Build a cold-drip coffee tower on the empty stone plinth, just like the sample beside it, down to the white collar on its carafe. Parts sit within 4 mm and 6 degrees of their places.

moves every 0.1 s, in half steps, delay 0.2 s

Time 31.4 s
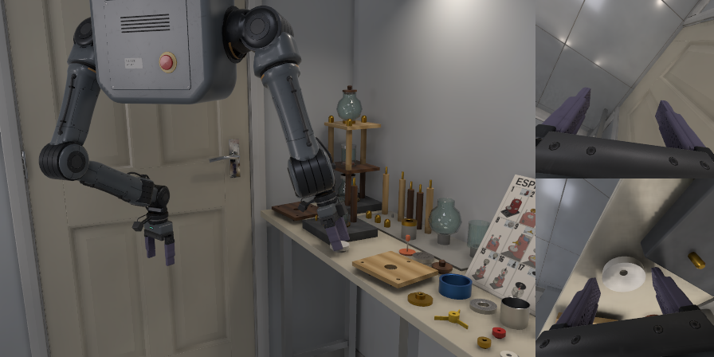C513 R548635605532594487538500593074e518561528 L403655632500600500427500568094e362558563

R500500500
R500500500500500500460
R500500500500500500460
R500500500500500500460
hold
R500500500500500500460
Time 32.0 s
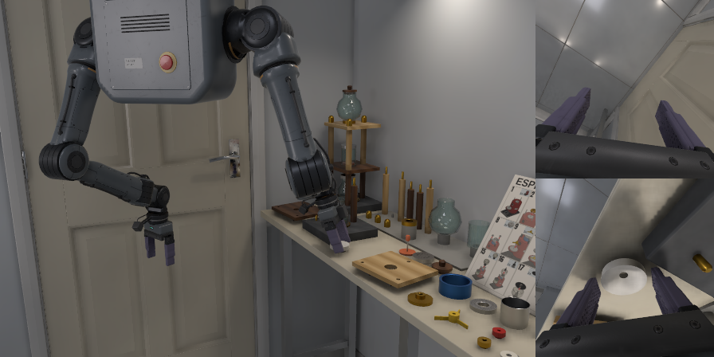C513 R548636605532594487538500593066e516561528 L403655632500600500427500568094e362558563

R500500500500500500490
R500500500500500500490
R500500500500500500490
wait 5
R499480502500498500500
R499456504500494500500
R501432513500486500500
R502416529500478500500
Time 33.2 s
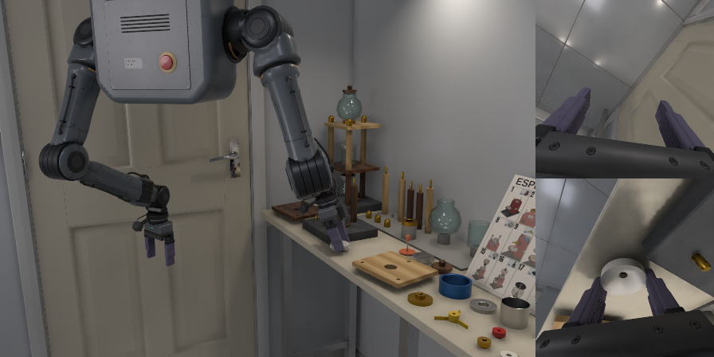C513 R548634605532594487537500593056e517561528 L403655632500600500427500568094e362558563

R501412548500472500500
R501418565499468502500
R499426575499466502500
R500434584500466500500
R506450590500470500500
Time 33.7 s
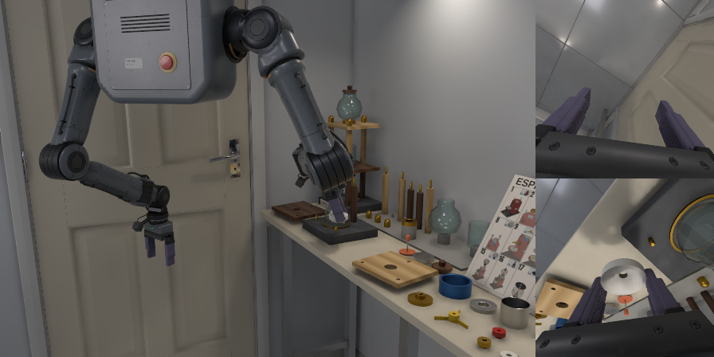C513 R548613615534594495516500599056e528557530 L403655632500600500427500568094e362558563

R509464593500472500500
R510484587500480500500
R511500573500488500500
R507512548
R503518525503498499500
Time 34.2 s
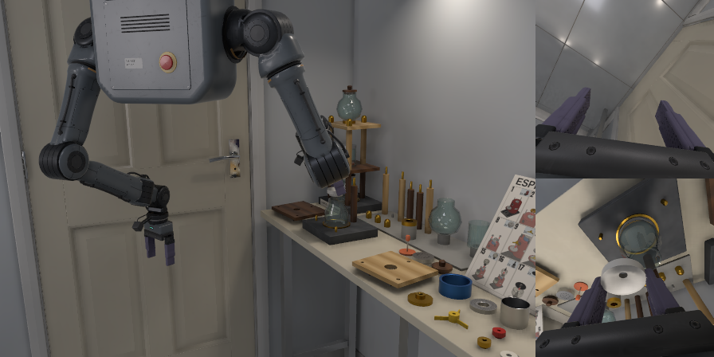C513 R550601639534594503489501599056e528560548 L403655632500600500427500568094e362558563

R502514507
R502506501
hold
hold
hold
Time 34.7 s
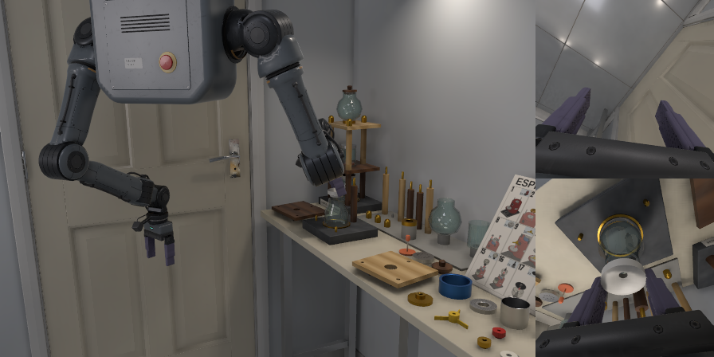C513 R551604645534594505486500599056e526561554 L403655632500600500427500568094e362558563

R500504500
R500508500
R500510500
R500512500
R500512500
R500510500
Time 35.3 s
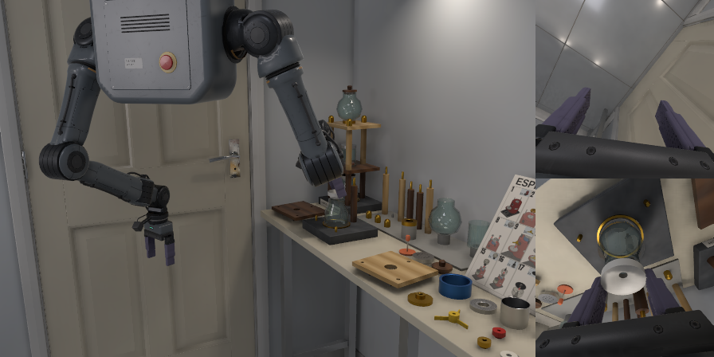C513 R551605646534594505487500599056e526561554 L403655632500600500427500568094e362558563

R500510500
R500510500
R500506500
hold
hold
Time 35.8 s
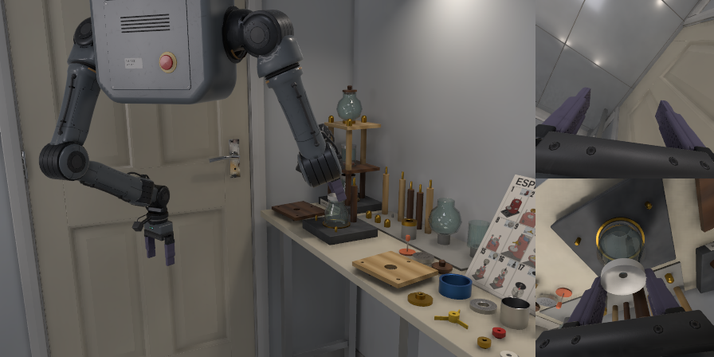C513 R551609646534594505487500599056e525561554 L403655632500600500427500568094e362558563

R500502500500500500515
hold
hold
hold
hold
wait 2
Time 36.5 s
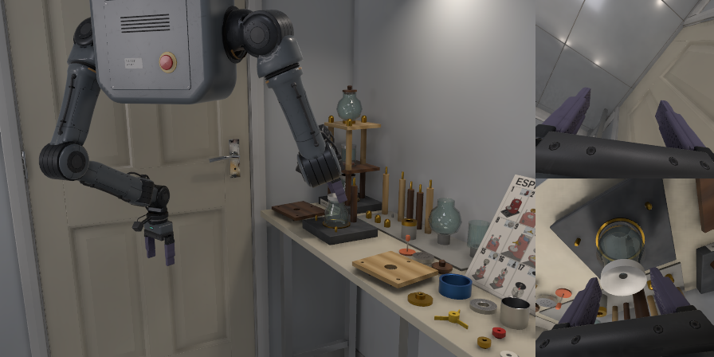C513 R551609646534594505487500599071e525562554 L403655632500600500427500568094e362558563

hold
R493480497
R486460497
R484452498
R487452501
R505460504500498500500
R527472508500496500500
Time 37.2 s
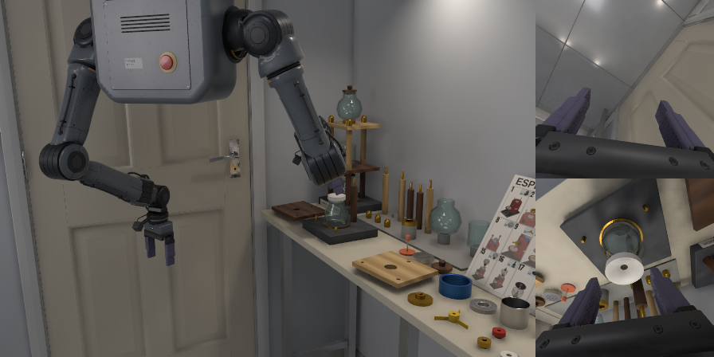C513 R548601645534594505486500599071e528560554 L403655632500600500427500568094e362558563

R554478514498494499500
R579480524498492499461
R594484527501488498500
R600490525501486498500
R602496518501486498500
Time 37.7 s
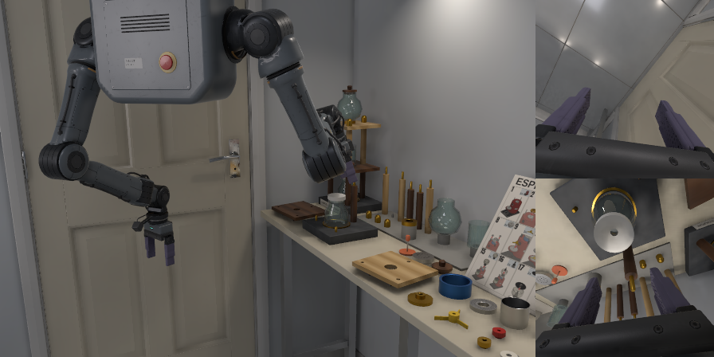C513 R562593649534594506481500598071e528560558 L403655632500600500427500568094e362558563

R604500514501486496500
R603504509501486496500
R604508508501486496500
R601514511501488498500
R593518510501490498500
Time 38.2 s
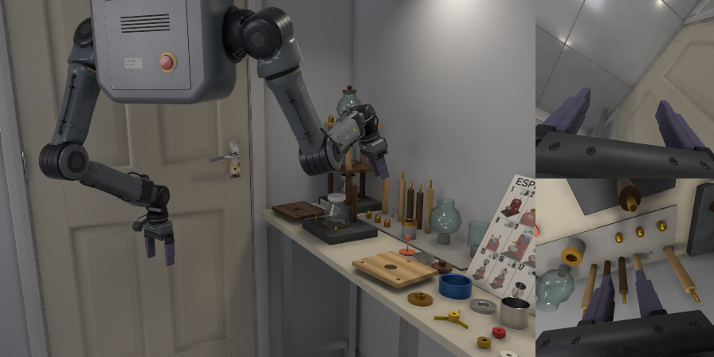C513 R590593653534593511468500595032e527558569 L403655632500600500427500568094e362558563

R569520509501492496500
R543520506
R521512502
R506504500
hold
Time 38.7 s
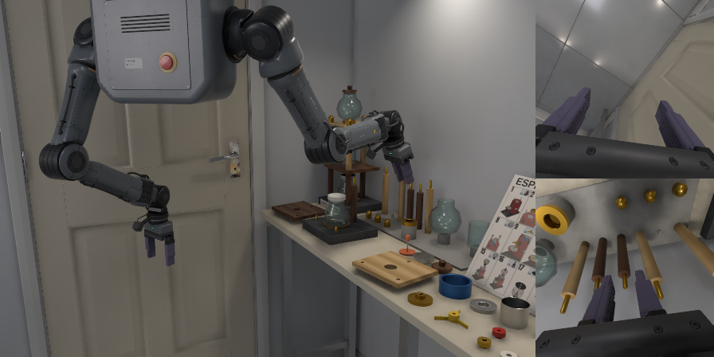C513 R609598655535593514461500592032e532553578 L403655632500600500427500568094e362558563

hold
R507518503
R516538504
R517546506
R517546506
R515542506
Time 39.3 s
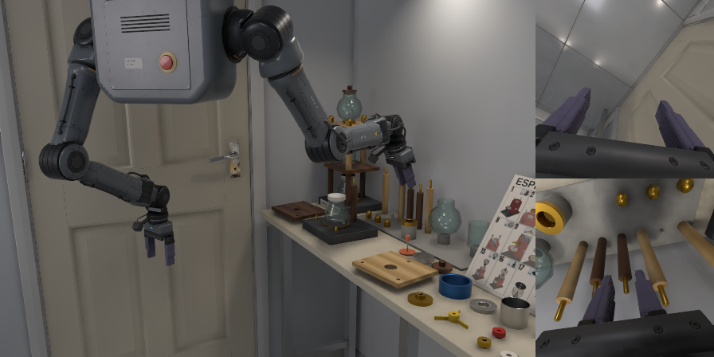C513 R611602656535593514462500592032e533552579 L403655632500600500427500568094e362558563

R513532505
R507518503
hold
hold
R498500499500500500469
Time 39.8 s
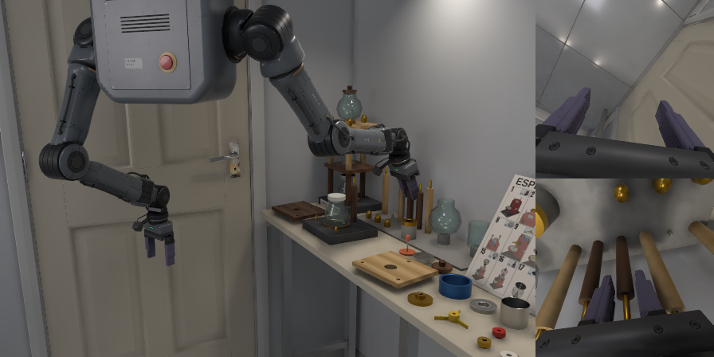C513 R614612658535593514462500592032e535549583 L403655632500600500427500568094e362558563

hold
hold
hold
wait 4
R500482500
R500460500
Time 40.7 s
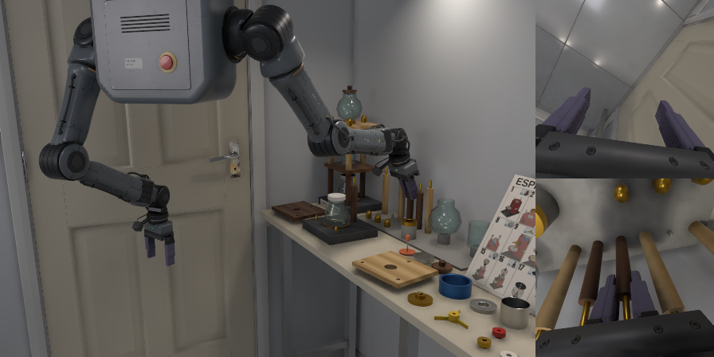C513 R614612657535593514461500592021e534550583 L403655632500600500427500568094e362558563

R492444499
R479436498
R455434496
R429438494
R411448498499500502500
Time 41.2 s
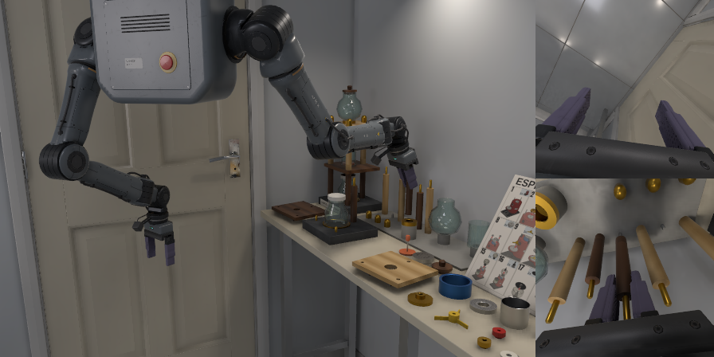C513 R612601657535592515461500592021e533551581 L403655632500600500427500568094e362558563

R401458507
R399470519
R396480525
R395490528
R394500530
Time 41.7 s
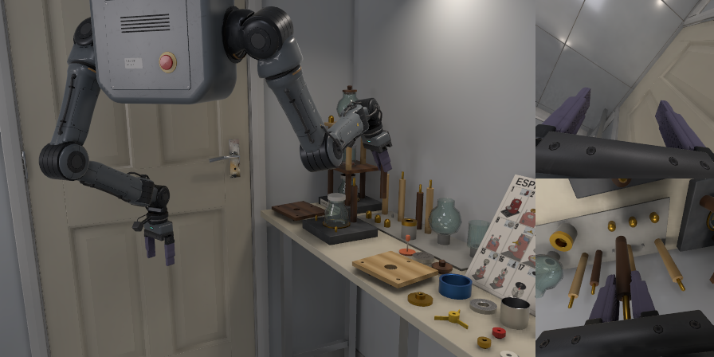C513 R588587658535593515461500592021e528557573 L403655632500600500427500568094e362558563

R393510523
R392516512
R395522494
R398526480
R406536471
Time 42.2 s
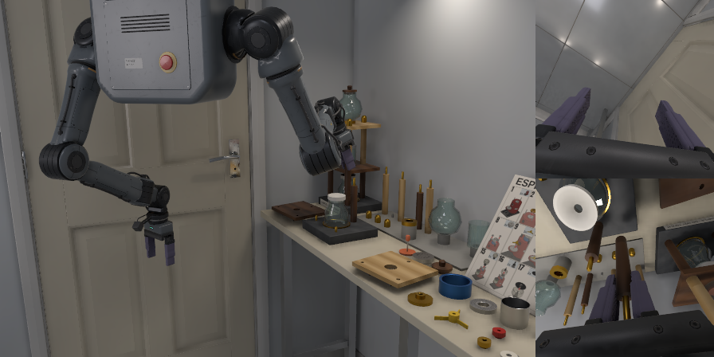C513 R559588665535593514461500592021e527558570 L403655632500600500427500568094e362558563

R418540469
R445540475
R472532485
R490520494
hold
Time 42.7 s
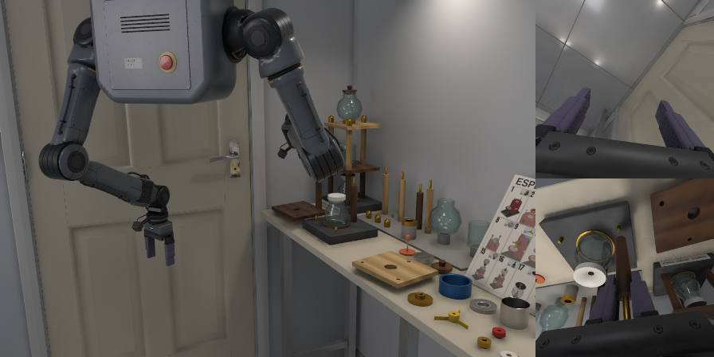C513 R536597658535593514461500592021e528560562 L403655632500600500427500568094e362558563

hold
hold
hold
R500504500
R499508502
R499510502501500498500
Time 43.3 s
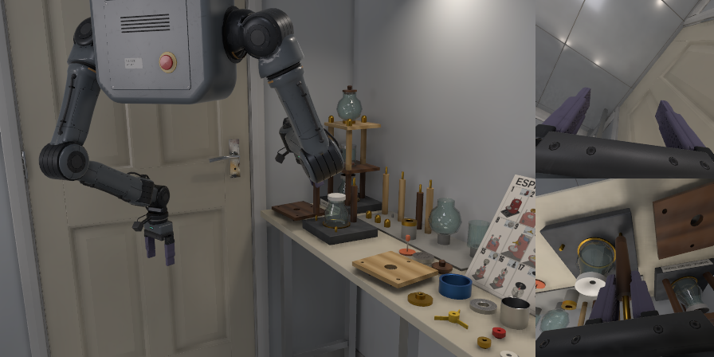C513 R534600657534593514461500592021e527560561 L403655632500600500427500568094e362558563

R500510500
R500510500
R500512500
R500512500
R500510500
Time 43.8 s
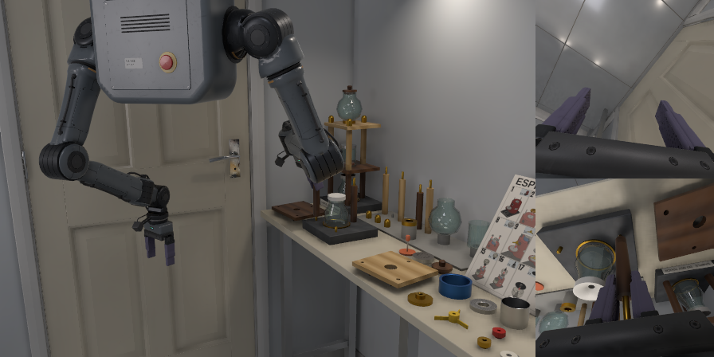C513 R534603657535592515461500592021e527560561 L403655632500600500427500568094e362558563

R500510500
R500512500
R500512500
R500508500
R500504500
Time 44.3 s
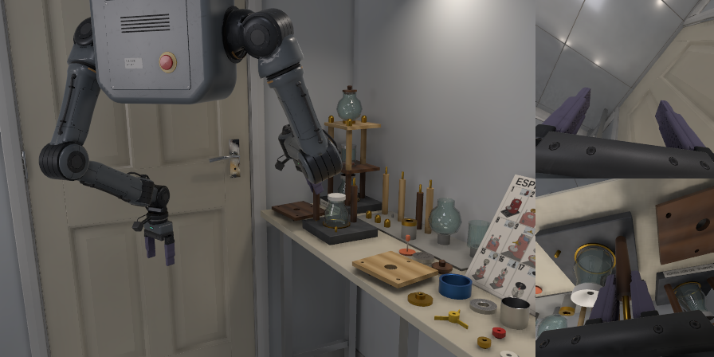C513 R534606657535592515461500592021e526561561 L403655632500600500427500568094e362558563

hold
hold
R500502500500500500513
hold
hold
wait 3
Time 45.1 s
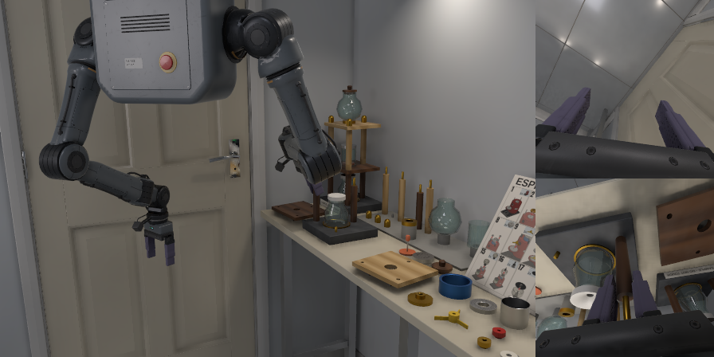C513 R534607657535593514461500592032e525561560 L403655632500600500427500568094e362558563

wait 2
R493480497
R485458494
R482442491e518494498
R481436488
R492436486
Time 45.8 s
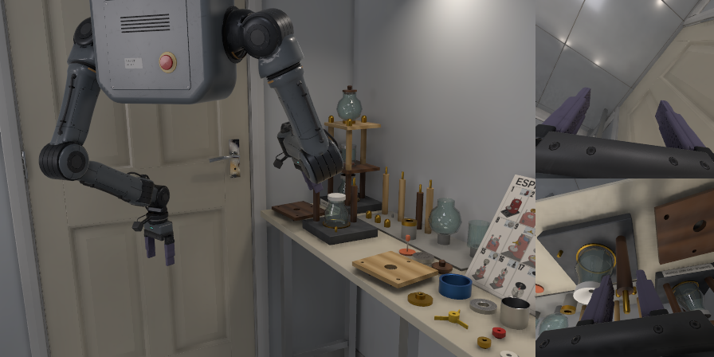C513 R533602657535592515461500592034e527560561 L403655632500600500427500568094e362558563

R509442486501500498500
R535454486
R560466482501500498500
R582482482501500496500
R599494482502500494497
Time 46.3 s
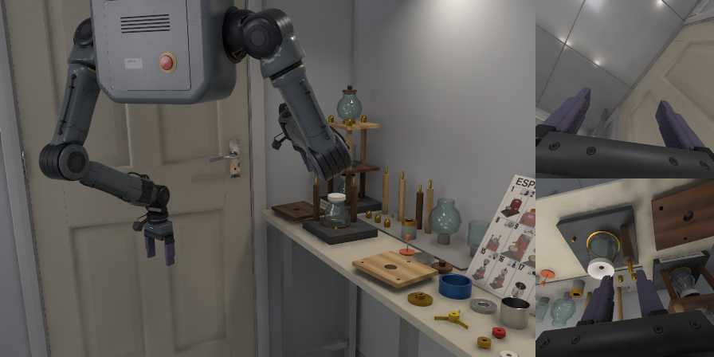C513 R534586653536592515461500592034e532558559 L403655632500600500427500568094e362558563

R609502484502500494500
R609508484502500494497
R608512486502500494500
R610516486502500494500
R609518490502500494500
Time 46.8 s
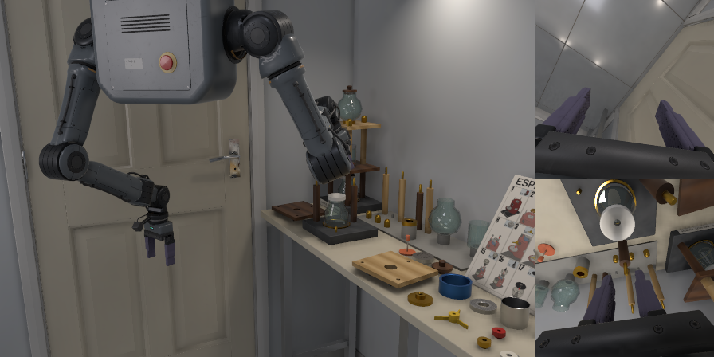C513 R560585648539590517461500592031e530560553 L403655632500600500427500568094e362558563

R606520491502500494500
R606522491502500494500
R608526492502500494500
R603530494502500494500
R593534497502500494500
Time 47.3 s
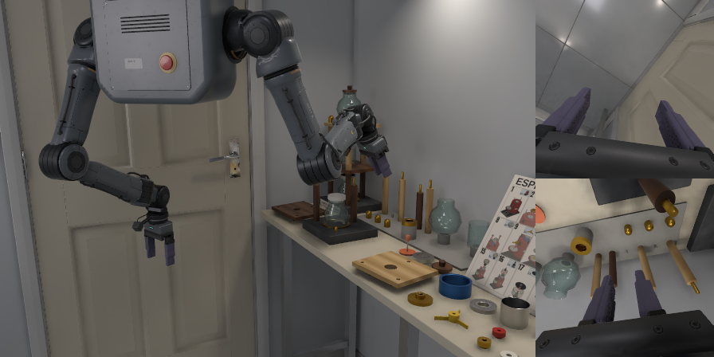C513 R590590645543588518461500592031e525561557 L403655632500600500427500568094e362558563

R568534500
R542528503
R518516505501500498500
R505504504
hold
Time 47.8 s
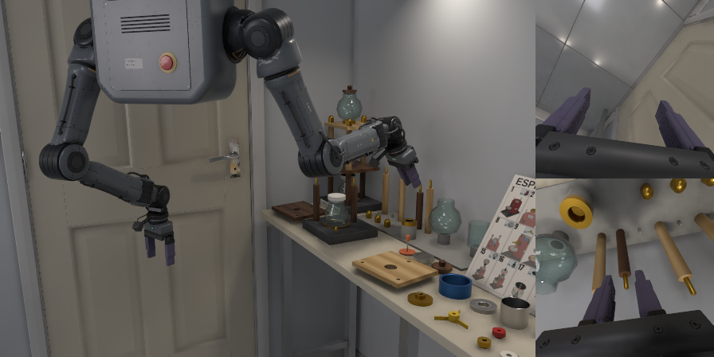C513 R611599644545587519461500592031e527559565 L403655632500600500427500568094e362558563

hold
R509516504
R521534508
R524544509
R524544509
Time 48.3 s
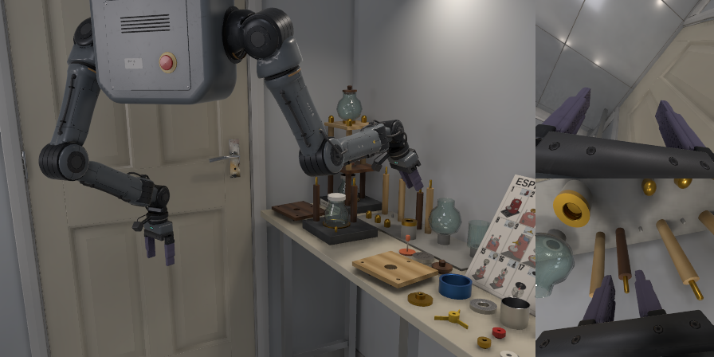C513 R614602645546587519461500592031e528559566 L403655632500600500427500568094e362558563

R521538508
R516528508
R509516504
R502506501
hold
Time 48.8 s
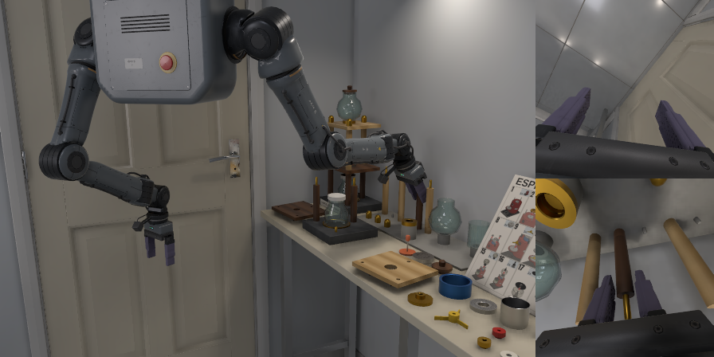C513 R619612647546587519461500592031e531556572 L403655632500600500427500568094e362558563

R498500499500500500469
hold
hold
hold
hold
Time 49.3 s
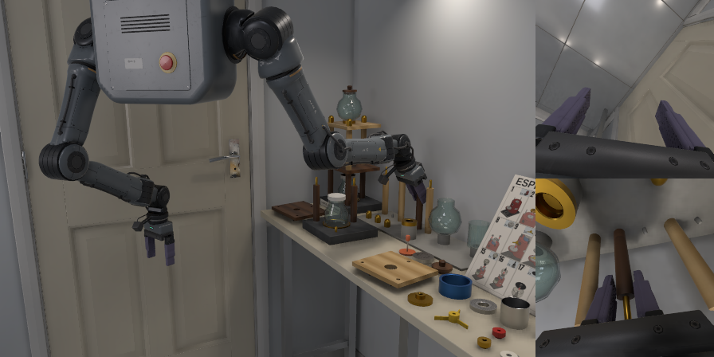C513 R619612647546587520461500592022e531556572 L403655632500600500427500568094e362558563

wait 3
R500482500
R498462499
R490456498500498500500
R474460494500494500500
R446464486500486500500
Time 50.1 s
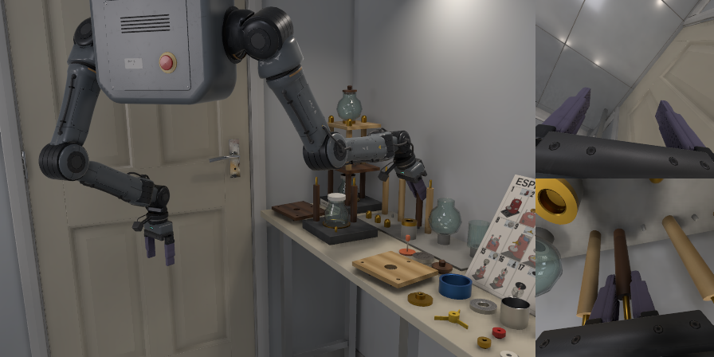C513 R619608647546587520461500592021e531556571 L403655632500600500427500568094e362558563

R421466478500478500500
R407470475500474500500
R401472473500472500500
R397480472500468500500
R396490471500468500500
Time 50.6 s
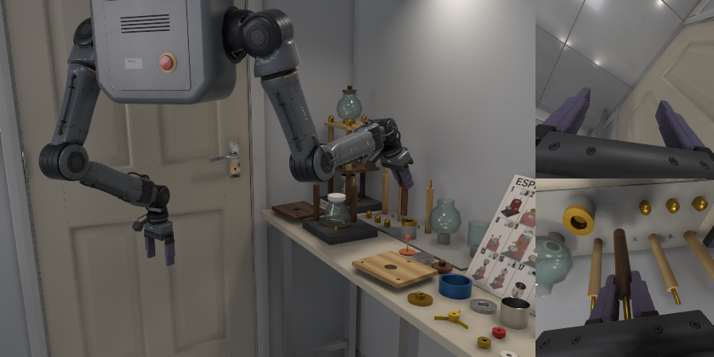C513 R603598643543586527447500585021e519563561 L403655632500600500427500568094e362558563

R393498472499470502500
R393502472499472502500
R394504475500476500500
R394506475500482500500
R400510475500490500500
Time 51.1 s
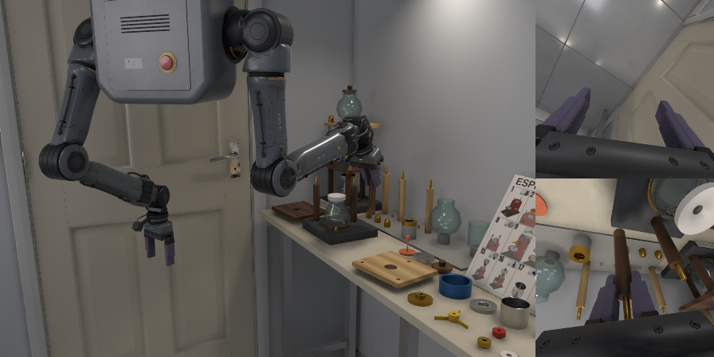C513 R574595635533587537426500567021e494568551 L403655632500600500427500568094e362558563

R410514477
R436520482
R463520490e526486448
R482512497
hold
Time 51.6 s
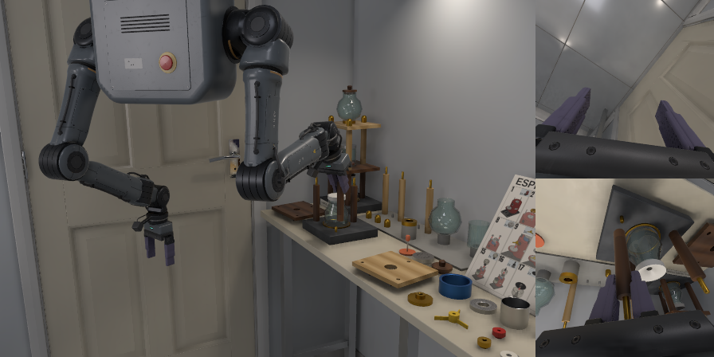C513 R549598628531586540420500560021e490564528 L403655632500600500427500568094e362558563

hold
hold
hold
R502500501
R502500501
R502498501
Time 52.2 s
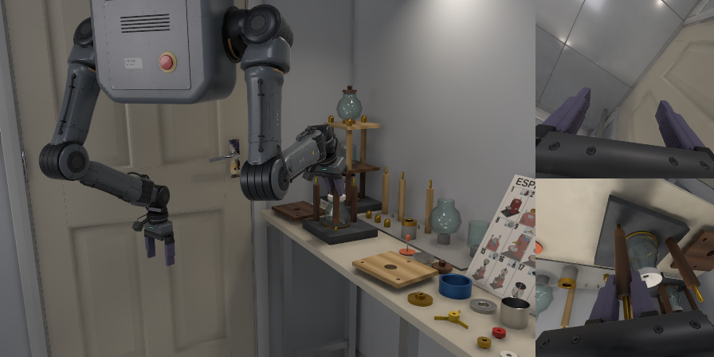C513 R547599628530586540420500560021e491563524 L403655632500600500427500568094e362558563

hold
hold
hold
R500502500
R500506500
R500510500
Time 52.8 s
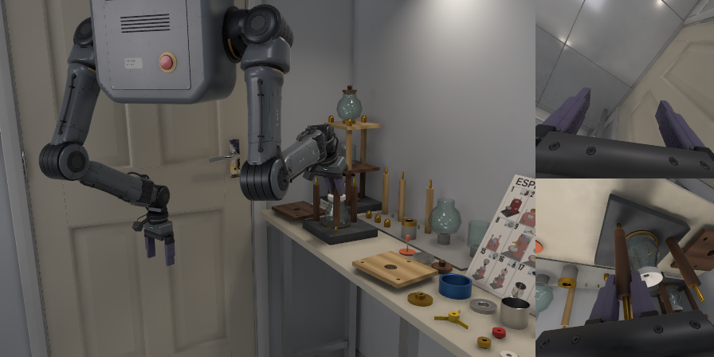C513 R547599628530586540420500560021e491563525 L403655632500600500427500568094e362558563

R500510500
R500510500
R500510500
R500508500
R500508500
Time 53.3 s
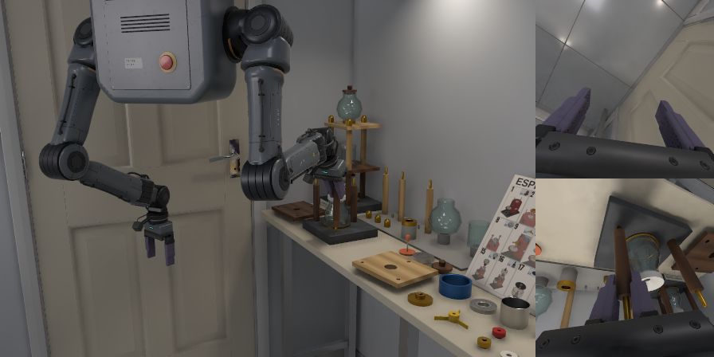C513 R547602628530587540420500560021e492563524 L403655632500600500427500568094e362558563

R500510500
R500510500
R500510500
R500510500
R500508500
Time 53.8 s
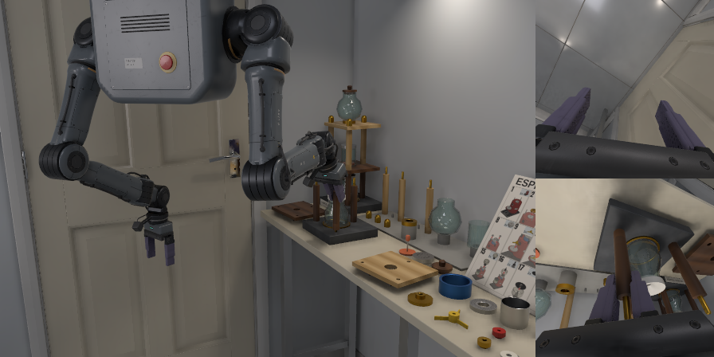C513 R547604628530587540420500560021e492563524 L403655632500600500427500568094e362558563

R500508500
R500508500
hold
hold
R500500500
hold
